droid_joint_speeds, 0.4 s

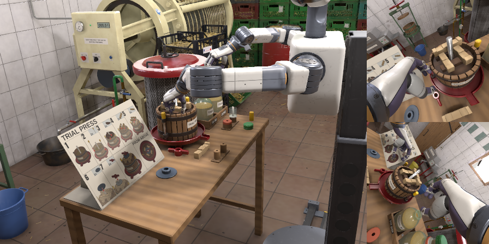R joints 90 74 -81 131 -116 52 -154, 508 -214 1088, 34 1 -94, 76 59 28, 32, tips 15 23 125, 24 70 125, 7 70 125, -10 40 66, -22 39 59. L joints 97 40 -105 105 59 -49 78, 595 70 986, 0 -27 -96, -99 14 -4, 38, tips 15 -20 124, 24 -73 125, 7 -74 125, -10 -40 66, -22 -39 59. Torso joints 699. Base. Camera 25 1417 1530, 35 -86 -38, -93 -35 -7

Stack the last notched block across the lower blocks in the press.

[-0.01, 0.00, -0.01, 0.00, -0.02, -0.02, 0.01, 0.66, 0.000, 0.000, 0.000, 0.000, 0.000, 0.000, 0.000, 0.000, 0.000, 0.000, 0.000, 0.000, 0.000, 0.000, 0.000, -0.36, 0.25, -0.16, 0.43, -0.80, -0.02, 0.48, 0.60, 0.000, 0.000, 0.000, 0.000, 0.000, 0.000, 0.000, 0.000, 0.000, 0.000, 0.000, 0.000, 0.000, 0.000, 0.000, 0.007, 0.000, 0.000, 0.000]
